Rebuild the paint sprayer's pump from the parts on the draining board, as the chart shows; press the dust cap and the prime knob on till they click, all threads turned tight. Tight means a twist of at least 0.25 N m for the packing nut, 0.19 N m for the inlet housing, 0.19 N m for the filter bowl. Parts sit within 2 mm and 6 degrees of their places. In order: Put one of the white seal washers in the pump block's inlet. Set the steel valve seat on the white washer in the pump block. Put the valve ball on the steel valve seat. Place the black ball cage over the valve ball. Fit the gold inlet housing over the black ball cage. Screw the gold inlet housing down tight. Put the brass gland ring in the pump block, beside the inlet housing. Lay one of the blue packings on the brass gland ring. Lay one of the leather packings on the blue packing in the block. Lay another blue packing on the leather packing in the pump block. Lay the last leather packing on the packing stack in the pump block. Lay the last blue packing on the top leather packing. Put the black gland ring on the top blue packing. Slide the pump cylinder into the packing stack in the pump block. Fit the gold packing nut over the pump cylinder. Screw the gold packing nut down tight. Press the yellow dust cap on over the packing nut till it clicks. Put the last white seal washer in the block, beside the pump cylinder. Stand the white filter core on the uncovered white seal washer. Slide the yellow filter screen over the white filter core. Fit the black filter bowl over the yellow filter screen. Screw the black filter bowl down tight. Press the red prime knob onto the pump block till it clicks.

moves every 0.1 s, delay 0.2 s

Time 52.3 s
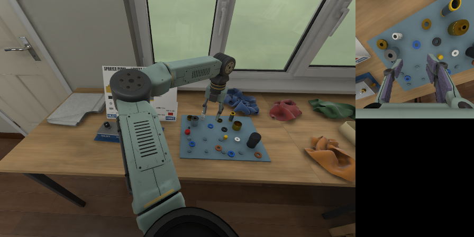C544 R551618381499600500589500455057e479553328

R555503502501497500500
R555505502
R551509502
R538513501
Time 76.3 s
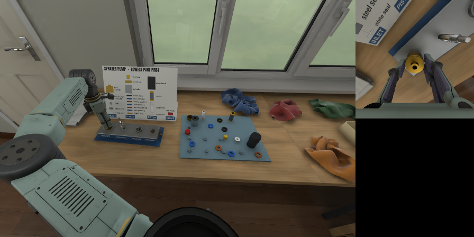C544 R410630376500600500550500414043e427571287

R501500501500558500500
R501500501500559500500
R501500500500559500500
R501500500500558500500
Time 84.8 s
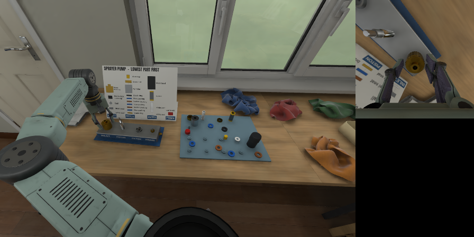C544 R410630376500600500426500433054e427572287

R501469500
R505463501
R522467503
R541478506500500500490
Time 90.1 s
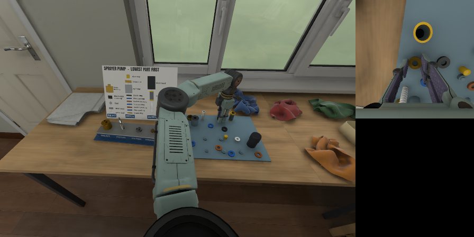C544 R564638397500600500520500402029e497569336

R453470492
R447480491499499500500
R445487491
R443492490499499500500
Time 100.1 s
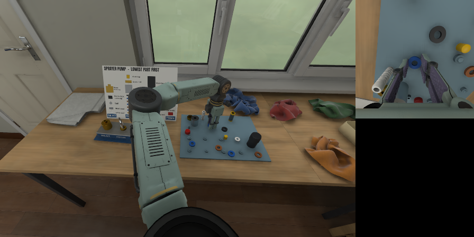C544 R550643386500600500527500404029e479569332

R483459498
R469461497
R457470496
R448481495
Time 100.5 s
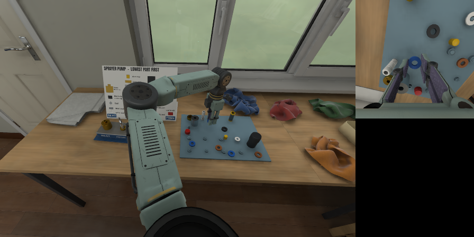C544 R545629386500600500527500404029e473561328

R444487495
R443491494
R445492494
R444492494
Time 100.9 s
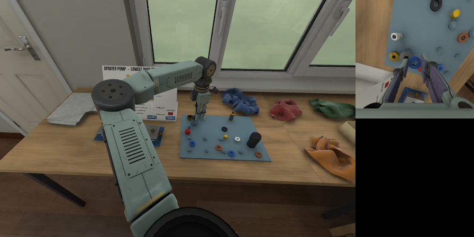C544 R524622384501600500527500404029e457557318

R443491494
R444491495
R444491495
R445492495
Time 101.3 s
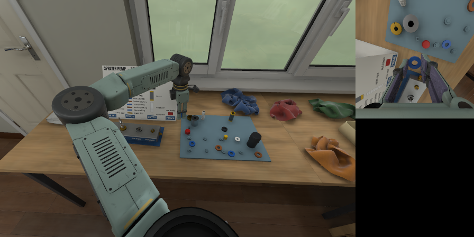C544 R500618381501600500527500404029e445556307

R444492494
R444491494
R444491494
R444491495
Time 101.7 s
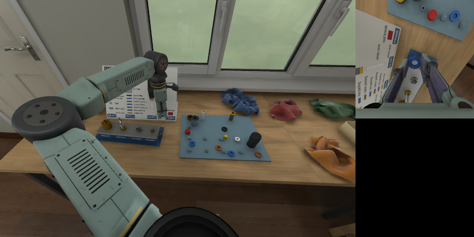C544 R477614378501600500527500404029e436556296

R443492495
R444492494
R445492494
R447495495
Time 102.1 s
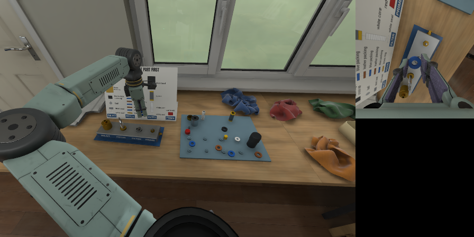C544 R454611376501600500527500404029e431556288

R452499495
R467508497
R486515499
R497513500
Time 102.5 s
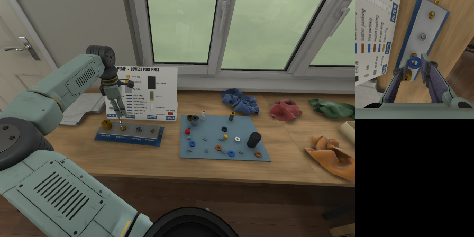C544 R433609374501600500527499404029e429557284

hold
hold
hold
hold
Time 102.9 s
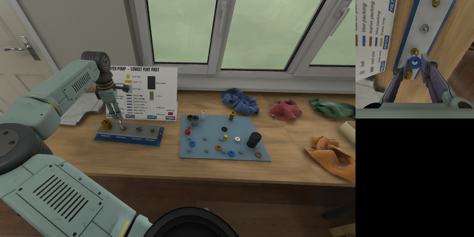C544 R431613374500600500527500404029e428559284

R501502500
R501505500
R501510500
R500514500
R500519500
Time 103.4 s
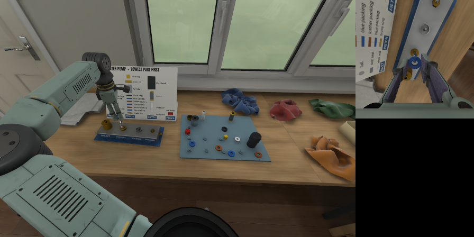C544 R432615374500600500527500404029e428560284

R500522500
R500523500
R500524500
R500523500
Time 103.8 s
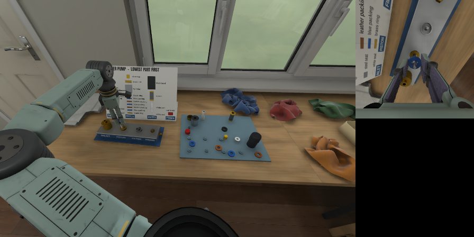C544 R432624374500600500527500404029e427564284

R500520500
R500515500
R500511500
hold
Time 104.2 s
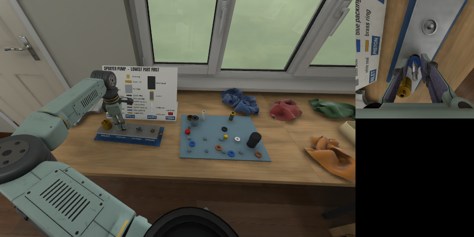C544 R432632374500600500527500404029e426568284

hold
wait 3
R500500500500500500511
hold
hold
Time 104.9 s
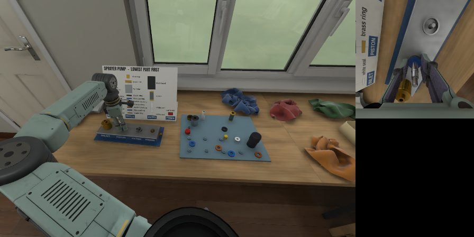C544 R432633374500600500527500404029e426568284

hold
hold
hold
R500496500
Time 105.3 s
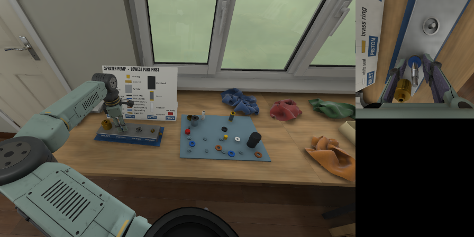C544 R432633374500600500527500404040e426568284

R500488500
R500477500
R500469499
R500463500
R500462500
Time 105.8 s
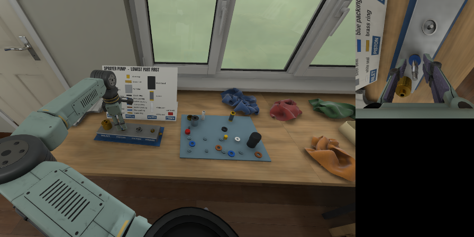C544 R432627374500600500527500404040e427564283

R501459500
R505455499
R517460497500499500504
R537479493
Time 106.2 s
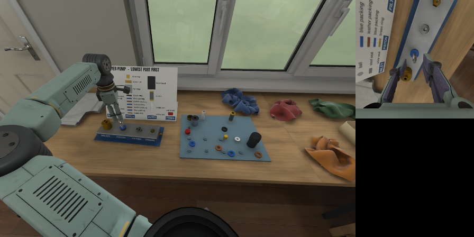C544 R432610373500600500527500404040e429556283

R550496489500499500500
R555502488500498500500
R555503488500497500500
R557503488499496499500
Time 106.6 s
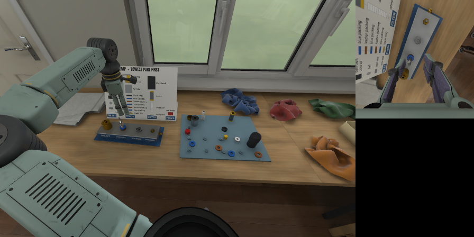C544 R448603370500600500528500404044e430551282

R557504488499495499500
R556503489500494499500
R557503488500493499500e506504516
R555503489500491500500e507506519
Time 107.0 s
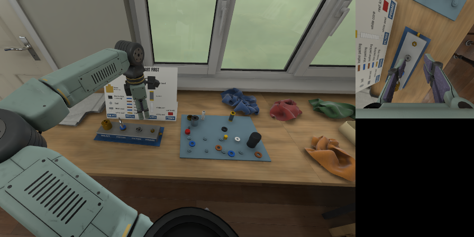C544 R471604365500600500534500406044e432548285

R556504489499490500500
R557503488500490499500
R557503488500489499500e515505525
R555503488500488499500e517508528
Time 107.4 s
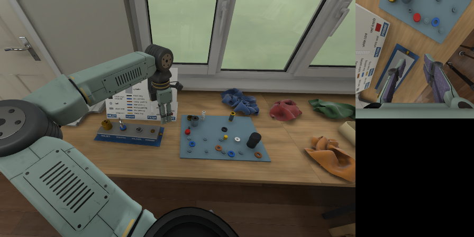C544 R491605362499600500544501410044e435550291

R555504489499488499500
R557503488500488499500e525501529
R556503488500488500500e526507531
R555503488500489500500e530504530
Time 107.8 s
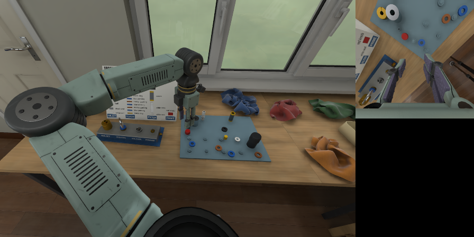C544 R517607356500600500560500420044e445550305

R555502489500490500500
R556502488500490499500
R557503488500490499500e539507529
R556504488500492499500e541510528
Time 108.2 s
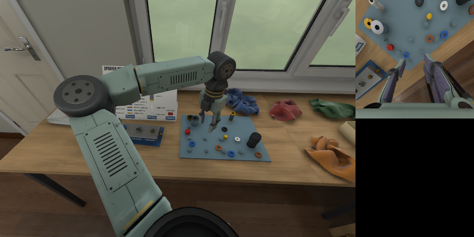C544 R540608351499600500572501430044e460549316

R557504489500493499500e545504524
R556503489500494500500e547498519
R556502488500495500500
R554503488500497499500
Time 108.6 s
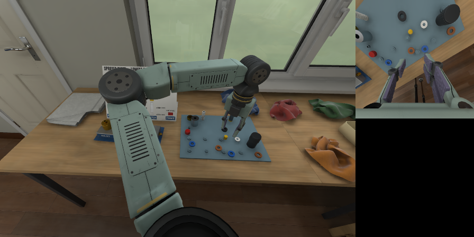C544 R564609347500600500580500439044e479551327

R557503488501498499500
R555504489
R547514490500499499500
R530532494500499499500
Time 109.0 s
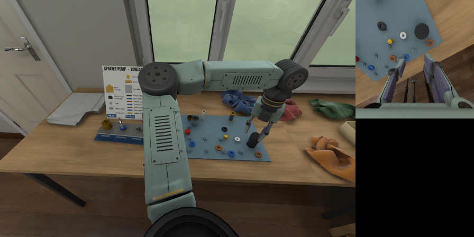C544 R587610342499600500582500443044e500550331

R515547497
R505553499
R500547500
R499536501
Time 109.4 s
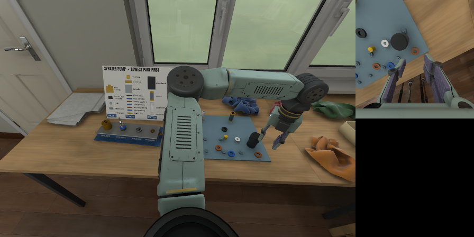C544 R598624339500600500583500444044e508558334

R499520500
R499508500
hold
hold
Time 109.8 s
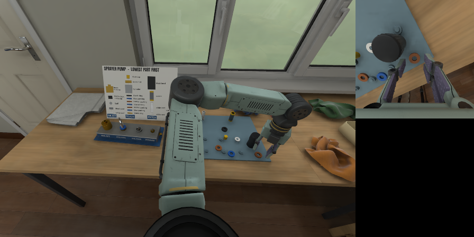C544 R598637339500600500583500444044e508563335

hold
hold
R500506500
R500512500
R500516500
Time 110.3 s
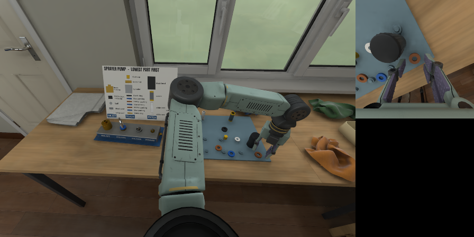C544 R598638340500600500583500444044e508563335

R500514501500500500475
R500509500
R500504500
hold
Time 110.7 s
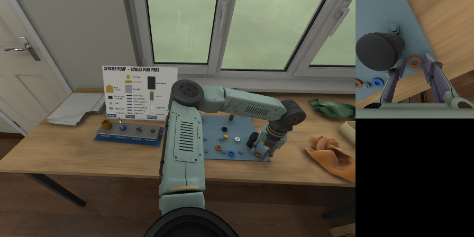C544 R598643340500600500583500444037e509566336

hold
R500492500
R500481500
R500464500
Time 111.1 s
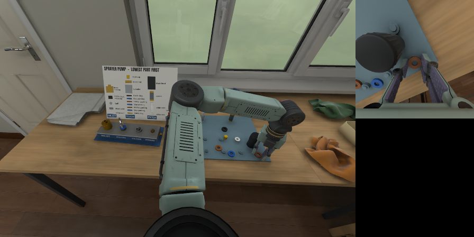C544 R598642340500600500583500444030e509565336

R500451500
R497444501
R492445502
R474464505
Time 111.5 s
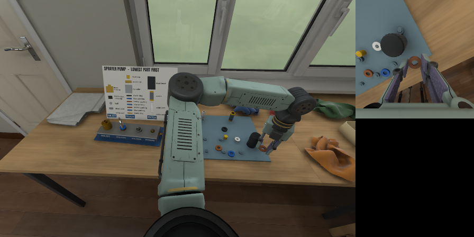C544 R597624340501600500583500444029e507556334

R455481509e457494495
R443493512500501500500
R442497512
R441498513499502501500
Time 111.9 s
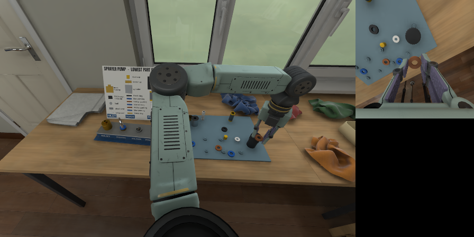C544 R582613343501600501582499443029e492552331

R442497512499504501500
R442497512500506501500
R442498512500506501500
R442498513499508501500
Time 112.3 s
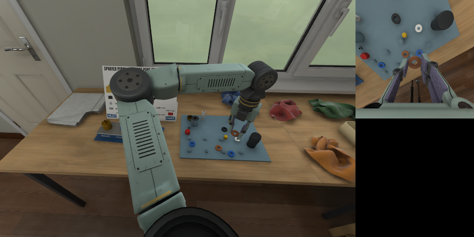C544 R558612348501600500579500439029e470553324

R443498512499509501500
R441497513500511500500
R442497512500512500500
R442497512500513501500
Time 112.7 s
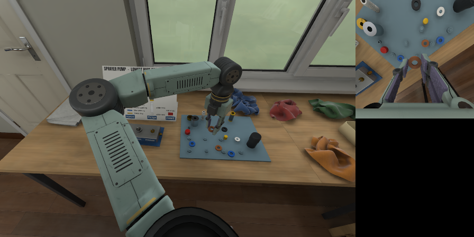C544 R537611352500600500572500431029e457555316

R441497513500513501500
R441497513500513501500
R443497512500513500500
R443497512500513501500
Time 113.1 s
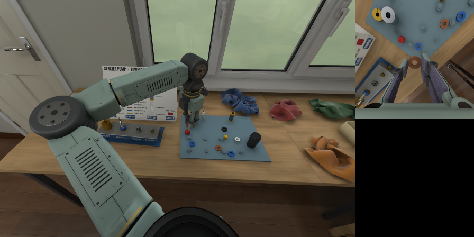C544 R510610358501600500556499417029e439560302

R443497512500513501500
R442497512500512501500
R443497512501510500500e488495477
R443497512501508500500e491491480
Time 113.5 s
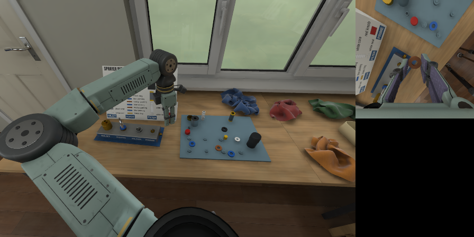C544 R489609362500600499542499409029e433562294

R442496512500507501500
R442497513500506501500
R443498513500505501500
R442497512
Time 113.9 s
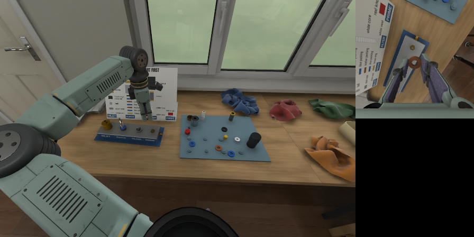C544 R462607367501600500530499405029e428561285

R444498512501502501500
R447504511
R454510510
R471517507
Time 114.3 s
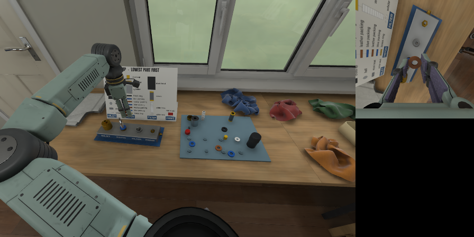C544 R439607372501600500527500404029e427563284

R491519503
R500514501
hold
hold
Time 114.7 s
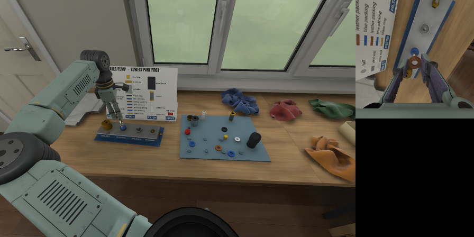C544 R431613373500600500527500404029e427565284

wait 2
R500503501
R500506501
R500512501
R500517500
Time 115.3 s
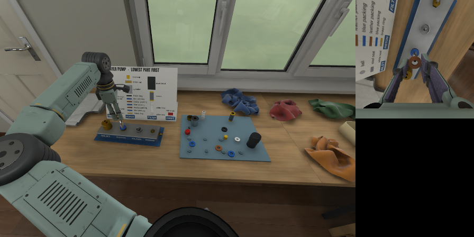C544 R431615374500600500527500404029e427567284

R500522500
R500526500
R501528500
R500526500
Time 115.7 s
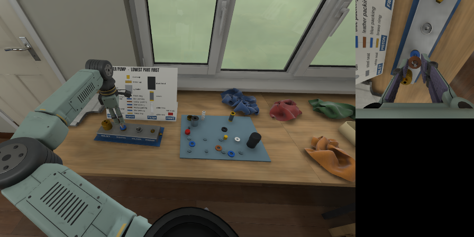C544 R432623374500600500527500404029e426571284

R500521500
R500514500
R500507500
hold
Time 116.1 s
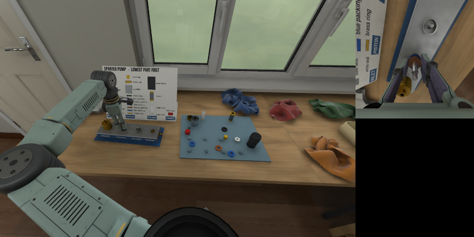C544 R432632374500600500527500404029e425575283

hold
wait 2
R500500501500500500511
hold
hold
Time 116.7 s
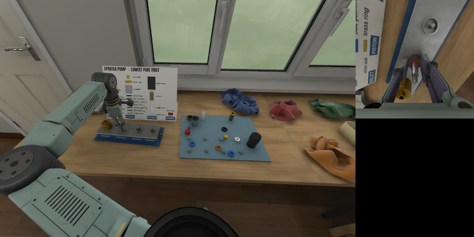C544 R432632374500600500527500404029e425575284

hold
hold
hold
R500495499
R500487499
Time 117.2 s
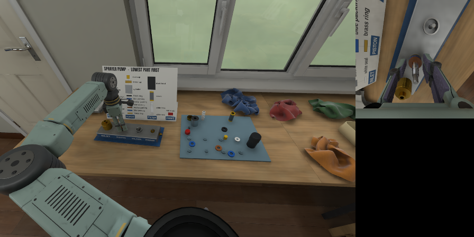C544 R432632374500600500527500404040e425575284

R500477500
R500469500
R500463500
R500462500
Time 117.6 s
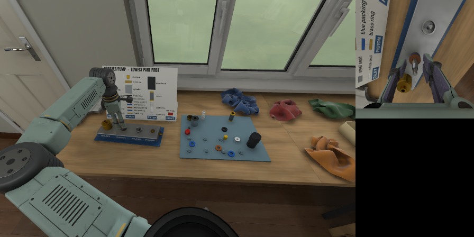C544 R432624374500600500527500404040e426571284

R511467498
R530479493
R545493489500500500504
R552503487
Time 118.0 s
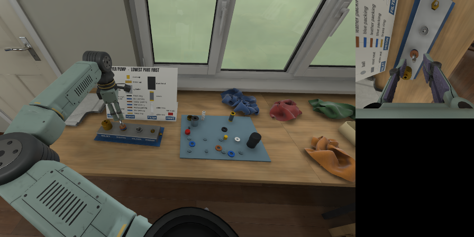C544 R437611373500600500527500404040e427564284

R554508487
R556510486499500499500
R555510486e503506509
R555510486
